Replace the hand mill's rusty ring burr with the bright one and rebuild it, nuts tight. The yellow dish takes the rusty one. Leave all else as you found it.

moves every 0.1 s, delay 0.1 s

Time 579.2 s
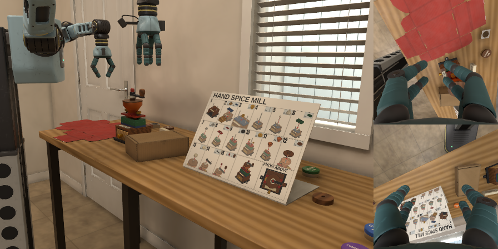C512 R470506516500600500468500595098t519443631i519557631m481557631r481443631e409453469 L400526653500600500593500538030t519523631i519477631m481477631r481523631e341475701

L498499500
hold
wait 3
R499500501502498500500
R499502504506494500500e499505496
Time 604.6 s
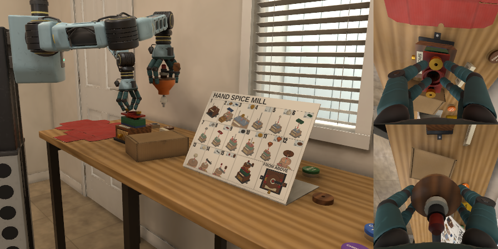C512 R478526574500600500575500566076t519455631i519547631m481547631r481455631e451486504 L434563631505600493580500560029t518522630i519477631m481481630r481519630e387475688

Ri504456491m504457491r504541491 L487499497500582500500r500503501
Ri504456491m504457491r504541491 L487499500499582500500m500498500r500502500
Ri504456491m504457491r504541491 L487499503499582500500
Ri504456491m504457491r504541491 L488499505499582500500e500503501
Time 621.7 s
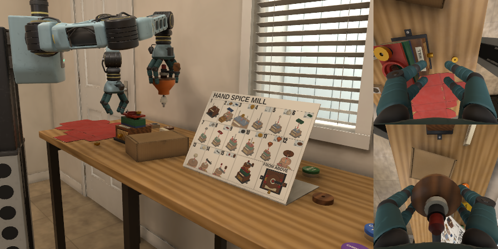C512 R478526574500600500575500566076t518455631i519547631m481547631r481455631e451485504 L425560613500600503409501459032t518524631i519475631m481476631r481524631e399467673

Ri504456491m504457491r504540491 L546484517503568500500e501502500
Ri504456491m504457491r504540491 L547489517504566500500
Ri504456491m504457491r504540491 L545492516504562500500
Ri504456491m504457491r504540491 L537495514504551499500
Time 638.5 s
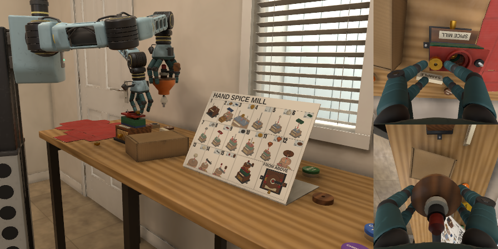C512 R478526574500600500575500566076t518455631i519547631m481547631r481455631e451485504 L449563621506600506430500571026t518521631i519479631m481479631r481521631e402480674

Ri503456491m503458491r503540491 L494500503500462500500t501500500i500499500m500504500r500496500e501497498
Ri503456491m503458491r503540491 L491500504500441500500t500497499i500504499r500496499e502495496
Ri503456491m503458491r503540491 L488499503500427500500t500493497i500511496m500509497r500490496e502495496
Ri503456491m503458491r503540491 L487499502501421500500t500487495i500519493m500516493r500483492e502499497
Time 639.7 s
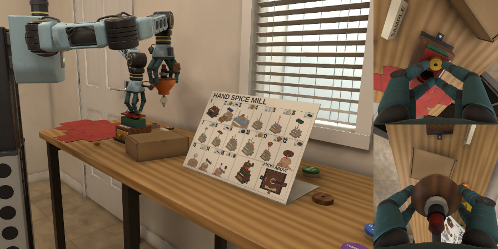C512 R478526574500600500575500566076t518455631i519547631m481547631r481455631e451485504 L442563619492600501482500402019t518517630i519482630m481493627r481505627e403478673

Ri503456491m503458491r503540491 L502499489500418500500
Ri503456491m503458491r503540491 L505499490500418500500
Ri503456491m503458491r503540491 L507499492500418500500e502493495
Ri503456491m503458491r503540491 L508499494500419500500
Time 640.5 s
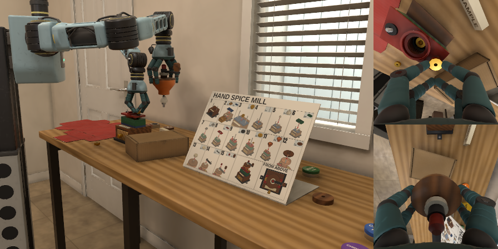C512 R478526574500600500575500566076t518455631i519547631m481547631r481455631e451485504 L446563613500600492600500503019t518517630i519482630m481493627r481505627e403473671

Ri503456491m503458491r503540491 L509499506500419500500e502485490
Ri503456491m503458491r503540491 L507499509500418499500
Ri503456491m503458491r503540491 L505499510501418500500
Ri503456491m503458491r503540491 L503499511501419500500
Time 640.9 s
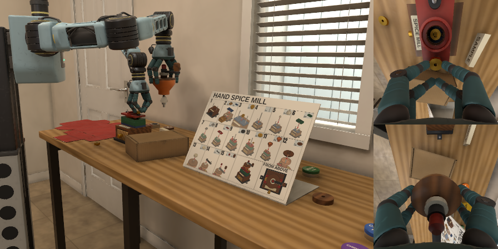C512 R478526574500600500575500566076t518455631i519547631m481547631r481455631e451485504 L450563615506600495561500580019t518517630i519482630m481493627r481505627e403468668

Ri503456491m503458491r503540491 L500499512500419500500
Ri503456491m503458491r503540491 L498499511500430499500
Ri503456491m503458491r503540491 L497499507500453499500
Ri503456491m503458491r503540491
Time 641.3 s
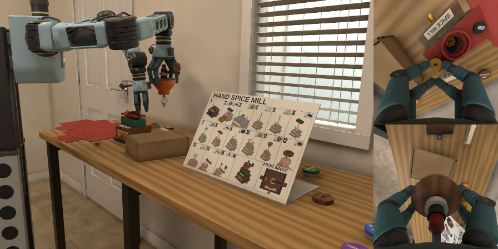C512 R478526574500600500575500566076t518455631i519547631m481547631r481455631e451485504 L451563619508600501482500598019t518517630i519482630m481493627r481505627e404464665

Ri503456491m503458491r503540491 L498499502500491500500
Ri503456491m503458491r503540491
Ri503456491m503458491r503540491
Ri503456491m503458491r503540491 Lt500490497i499515494r500495497
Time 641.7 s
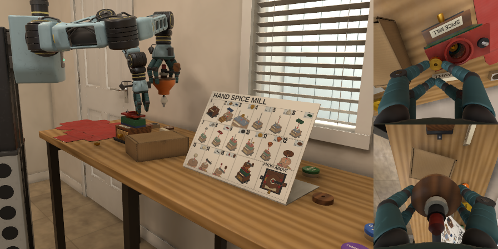C512 R478526574500600500575500566076t518455631i519547631m481547631r481455631e451485504 L451563619508600503469500595019t518517630i519482630m481493627r481505627e404464664

Ri503456491m503458491r503540491 L498499500500502500500t500496499i500506498m500502499r500498499
Ri503456491m503458491r503540491 L499499499500507500500t500501500i500499500m500499500r500501500
Ri503456491m503458491r503540491 L499499496500526500500t500503500i500497500m500497500r500503500
Ri503456491m503458491r503540491 L499499493500548500500t500504500i500496500m500496500r500504500
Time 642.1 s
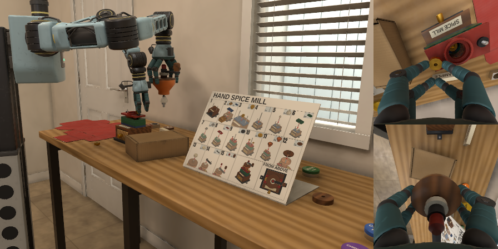C512 R478526574500600500575500566076t518455631i519547631m481547631r481455631e451485504 L451563619508600502476500597022t518519630i519480631m481492627r481507627e404464665

Ri503456491m503458491r503540491 L498499490500566500500
Ri503456491m503458491r503540491 L496500489500575500500i500499500m500494501r500506501
Ri503456491m503458491r503540491 L494500489500579500500i500499500m500492502r500510502e500515509
Ri503456491m503458491r503540491 L492500491500580500500m500491503r500511503e499514509
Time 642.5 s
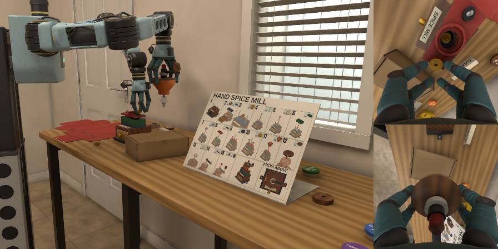C512 R478526574500600500575500566076t518455631i519547631m481547631r481455631e451485504 L450563615507600496550500587028t518522630i519478631m481486628r481512628e403469668

Ri503456491m503458491r503540491 L490499493500580500500t500501500m500492502r500510503e499515509
Ri503456491m503458491r503540491 L488499494499580500500m500494502e499514508
Ri503456491m503458491r503540491 L487499497499580500500
Ri503456491m503458491r503540491 L487500499499580500500r500502501
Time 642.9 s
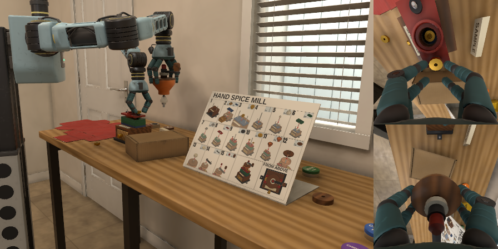C512 R478526574500600500575500566076t518455631i519547631m481547631r481455631e451485504 L447562613501600492598501517029t518523630i519478631m481478630r481521630e403473671

Ri503456491m503458491r503540491 L487500502500580500500t500500501
Ri503456491m503458491r503540491 L487500504500580500500
Ri503456491m503458491r503540491 L489499507500580500500
Ri503456491m503458491r503540491 L490499509499579500500m500499500e499506503
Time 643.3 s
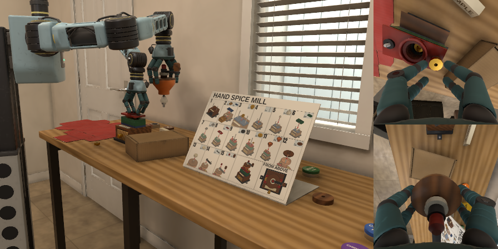C512 R478526574500600500575500566076t518455631i519547631m481547631r481455631e451485504 L443563614494600494576501435029t518523631i519477631m481478631r481523631e403476673

Ri503456491m503458491r503540491 L492499510499579500500
Ri503456491m503458491r503540491 L494500511499579500500
Ri503456491m503458491r503540491 L497500512500580500500
Ri503456491m503458491r503540491 L500499512500580500500
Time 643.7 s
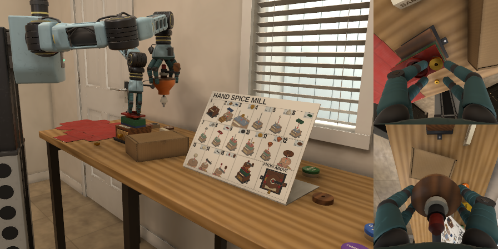C512 R478526574500600500575500566076t518455631i519547631m481547631r481455631e451485504 L442563618491600500500500400029t518523631i519477631m481477631r481523631e402478674

Ri503456491m503458491r503540491 L503499511500580500500e501502499
Ri503456491m503458491r503540491 L504499510500577500500e501501499
Ri503456491m503458491r503540491 L503500507500558500500
Ri503456491m503458491r503540491 L502499504500534500500
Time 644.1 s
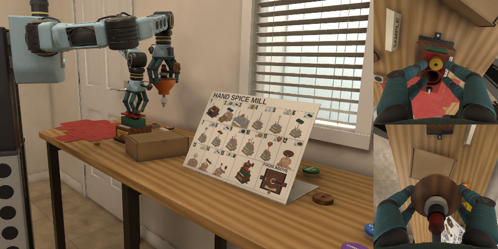C512 R478526574500600500575500566076t518455631i519547631m481547631r481455631e451485504 L443562621494600506426500432029t518523631i519477631m481477631r481523631e402478674

Ri503456491m503458491r503540491
Ri503456491m503458491r503540491
Ri503456491m503458491r503540491
Ri503456491m503458491r503540491
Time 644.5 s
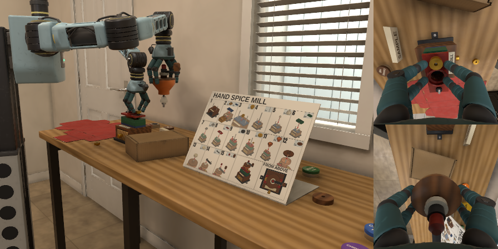C512 R478526574500600500575500566076t518455631i519547631m481547631r481455631e451485504 L444562622495600507419500442029t518523631i519477631m481477631r481523631e402478674

Ri503456491m503458491r503540491 Lt500494499i500504500m500504500r500495500
Ri503456491m503458491r503540491 L498500500500497500500
Ri503456491m503458491r503540491 L496500499500485500500t500494500m500504500
Ri503456491m503458491r503540491 L494500496500462500500t500501500i500504500m500504500r500496500
Ri503456491m503458491r503540491 L493500493500441499500t500498499i500503499m500502499r500497499
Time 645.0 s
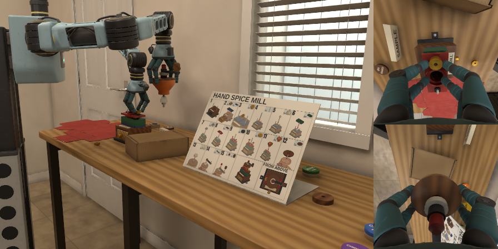C512 R478526574500600500575500566076t518455631i519547631m481547631r481455631e451485504 L443562621494600506427500431023t518519632i519480631m481481631r481518631e402479674

Ri503456491m503458491r503540491 L494499490500427500500t500493497i500510497m500509497r500491497e501498498
Ri503456491m503458491r503540491 L495499489500421500500t500488496i500516494m500515494r500484494e501497498
Ri503456491m503458491r503540491 L498499488500419500500t500487496i500518493m500516494r500484493e501497498
Ri503456491m503458491r503540491 L500499488500419500500i500519492m500513495r500487494e501497498
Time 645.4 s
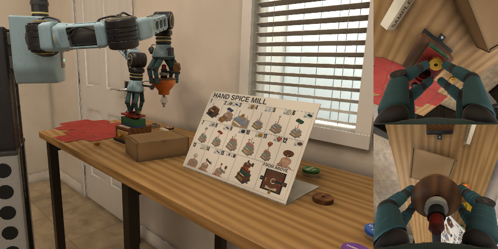C512 R478526574500600500575500566076t518455631i519547631m481547631r481455631e451485504 L442563618491600500501500400019t518518630i519482630m481492627r481506627e402478673

Ri503456491m503458491r503540491 L503499489500419500500t500487496r500493497e501495497
Ri503456491m503458491r503540491 L505499491500419500500m500507497
Ri503456491m503458491r503540491 L507499492500419500500
Ri503456491m503458491r503540491 L509499494500419500500
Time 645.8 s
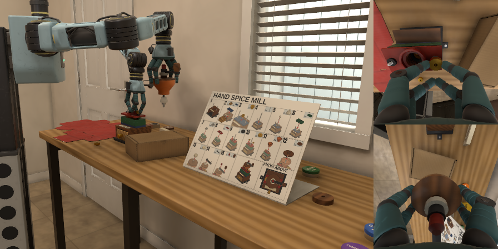C512 R478526574500600500575500566076t518455631i519547631m481547631r481455631e451485504 L443563614495600493578500438019t518517631i519482630m481493627r481506627e403476673

Ri503456491m503458491r503540491 L510499497500419500500
Ri503456491m503458491r503540491 L510499499500419500500e502488493
Ri503456491m503458491r503540491 L510499502500418500500
Ri503456491m503458491r503540491 L510499505500418500500
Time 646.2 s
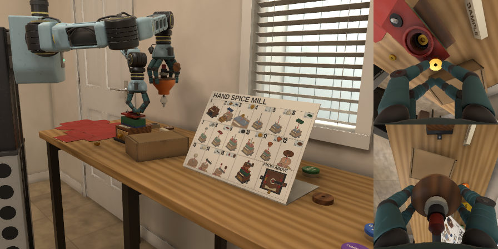C512 R478526574500600500575500566076t518455631i519547631m481547631r481455631e451485504 L447563613502600492598500521019t518517631i519482630m481493627r481505627e403473671

Ri503456491m503458491r503540491 L508499507500418500500
Ri503456491m503458491r503540491 L506498509500419500500
Ri503456491m503458491r503540491 L504498510500420500500
Ri503456491m503458491r503540491 L502497511500421500500e501484488
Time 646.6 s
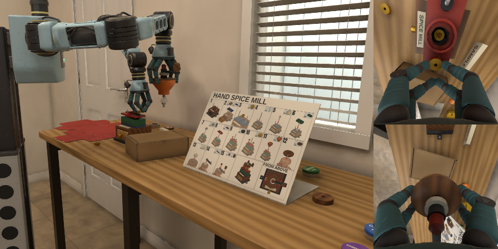C512 R478526574500600500575500566076t518455631i519547631m481547631r481455631e451485504 L450562616507600496545500589018t518517631i519482630m481493627r481505627e403468668

Ri503456491m503458491r503540491 L500496512500423500500
Ri503456491m503458491r503540491 L498495510500435499500
Ri503456491m503458491r503540491 L498496506500457499500
Ri503456491m503458491r503540491 L498497503500478500500
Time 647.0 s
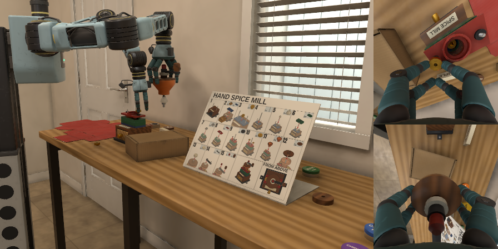C512 R478526574500600500575500566076t518455631i519547631m481547631r481455631e451485504 L451561619508600502473500596018t518517631i519482630m481493627r481505627e403463665

Ri503456491m503458491r503540491
Ri503456491m503458491r503540491
Ri503456491m503458491r503540491
Ri503456491m503458491r503540491
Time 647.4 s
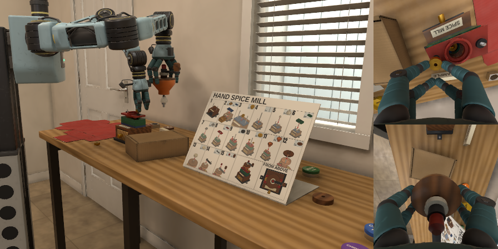C512 R478526574500600500575500566076t518455631i519547631m481547631r481455631e451485504 L451561619508600502466500594018t518517631i519482630m481493627r481505627e403463665

Ri503456491m503458491r503540491
Ri503456491m503458491r503540491 L498500500e500515511
Ri503456491m503458491r503540491 Le499534523
Ri503456491m503458491r503540491 L498500500e497551531
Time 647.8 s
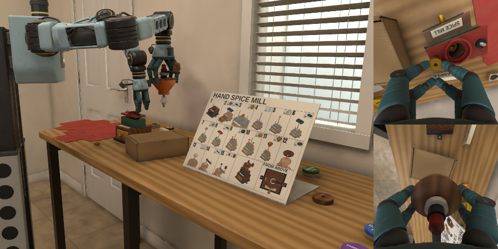C512 R478526574500600500575500566076t518455631i519547631m481547631r481455631e451485504 L450561619507600503467500594018t518517631i519482630m481493627r481505627e403466667

Ri503456491m503458491r503540491 Le495560531
Ri503456491m503458491r503540491 Le493565526
Rt500529497i503456491m503458491r503540491e501498502 Le492565519
Ri502456491m503458491r503540491 Le491566511
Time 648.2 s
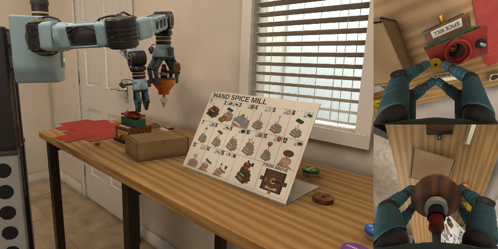C512 R478526574500600500575500566076t518455631i519547631m481547631r481455631e451485504 L450561619507600502467500594018t518517631i519482630m481493627r481505627e401485676

Ri502456491m502458491r503540491 Le490567504
Ri502456491m503458491r503540491 Le489566498
Ri503456491m503458491r503540491 Le488565492
Ri503456491m503458491r503540491 L499498501e489556488
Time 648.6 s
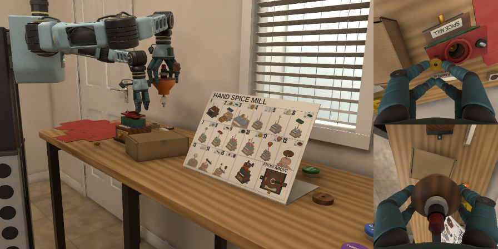C512 R478526574500600500575500566076t519455631i519547631m481547631r481455631e451485504 L451561619507600502467500594018t518517631i519482630m481493627r481505627e398506677

Ri503456491m503458491r503540491 L498494500
Ri503456491m503458491r503540491 L495489497501501499500
Ri503456491m503458491r503540491 L486486489501504499500
Ri503456491m503458491r503540491 L474487478501509500500
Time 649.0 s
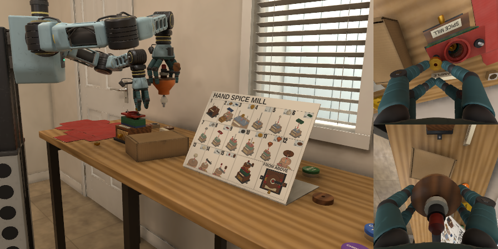C512 R478526574500600500575500566076t519455631i519547631m481547631r481455631e451485504 L450558618508600503468500595018t518517631i519482630m481493627r481505627e396514675

Ri503456491m503458491r503540491 L460493465500514500500
Ri503456491m503458491r503540491 L452504457500518500500
Ri503456491m503458491r503540491 L449521455500521500500
Ri503456491m503458491r503540491 L453537459500523500500
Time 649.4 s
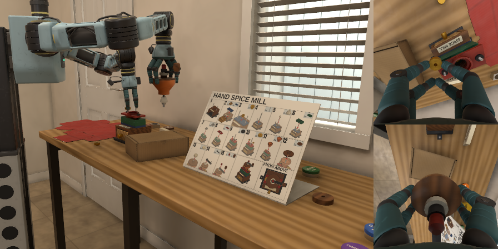C512 R478526574500600500575500566076t519455631i519547631m481547631r481455631e451485504 L437559607509600502484500599018t518517631i519482630m481493627r481505627e397517673

Ri503456491m503458491r503540491 L459552465500523501500
Ri503456491m503458491r503540491 L465560470500522500500
Ri503456491m503458491r503540491 L468565473500521500500
Rt499529497i503456491m503458491r503540491 L471564476500520500500
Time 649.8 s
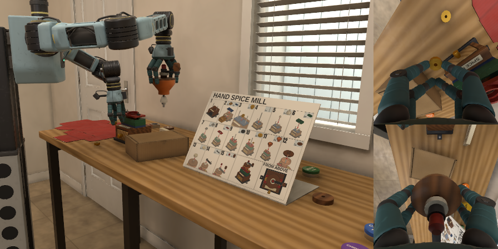C512 R478526574500600500575500566076t519455631i519547631m481547631r481455631e451485504 L425577596509600500509499600018t518517631i519482630m481493627r481505627e395524668

Ri503456491m503458491r503540491 L476557481499516500500
Ri503456491m503458491r503540491 L482547487499512500500
Ri503456491m503458491r503540491 L490534493
Ri503456491m503458491r503540491 L495522497
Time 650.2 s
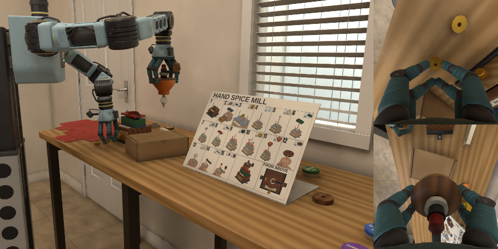C512 R478526574500600500575500566076t519455631i519547631m481547631r481455631e451485504 L419593591509600499524499597018t518517631i519482630m481493627r481505627e392530665

Ri503456491m503458491r503540491 L497512499
Ri503456491m503458491r503540491 L498505500500501499500
Ri503456491m503458491r503540491
Ri503456491m503458491r503540491
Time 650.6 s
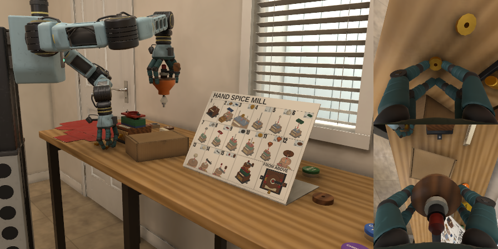C512 R478526574500600500575500566076t519455631i519547631m481547631r481455631e451485504 L418596591509600498525499597018t518517631i519482630m481493627r481505627e392531664

Ri503456491m503458491r503540491
Ri503456491m503458491r503540491 Lt500489496i499517494m500506498r500494497
Ri503456491m503458491r503540491 Lt500495498i500508498m500503499r500497499
Ri503456491m503458491r503540491 Lt500501500i500499500m500499500r500501500
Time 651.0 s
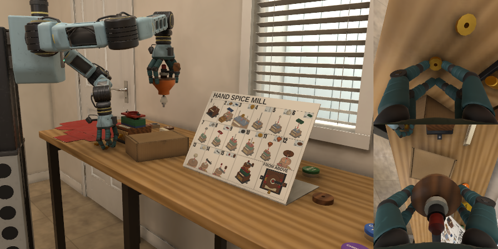C512 R478526574500600500575500566076t519455631i519547631m481547631r481455631e451485504 L418596591509600498525499597019t518517631i519482631m481493627r481506627e392531664

Ri503456491m503458491r503540491 Lt500503500i500498500m500498500r500503500
Ri503456491m503458491r503540491 Lt500505500i500496500m500496500r500505500
Ri503456491m503458491r503540491 Lt500513500i500487500m500484502r500517502
Ri503456491m503458491r503540491 Lt500521500i500478500m500472504r500529504
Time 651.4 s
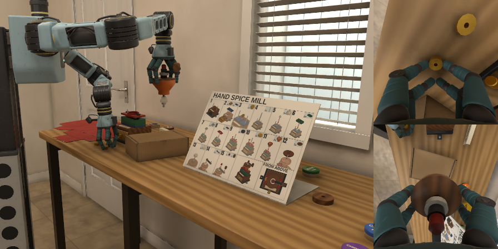C512 R478526574500600500575500566076t519455631i519547631m481547631r481455631e451485504 L418596591509600498525499597029t518523631i519477631m481489628r481511628e392531664

Ri503456491m503458491r503540491 Lt500517500i500483500m500473503r500527503
Ri503456491m503458491r503540491 Li500489500m500480502r500520502
Ri503456491m503458491r503540491
Ri503456491m503458491r503540491 Lm500495500r500505500
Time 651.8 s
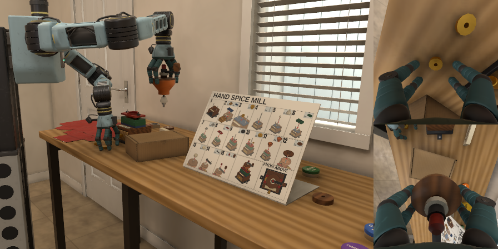C512 R478526574500600500575500566076t519455631i519547631m481547631r481455631e451485504 L418596591509600498525499597062t518539631i519461631m481463631r481537631e392531664

Ri503456491m503458491r503540491
Ri503456491m503458491r503540491
Ri503456491m503458491r503540491 L499499500m500499500r500501500
Ri503456491m503458491r503540491
Ri503456491m503458491r503540491 L499494501
Ri503456491m503458491r503540491 L499488501
Ri503456491m503458491r503540491 L501476505500502500500
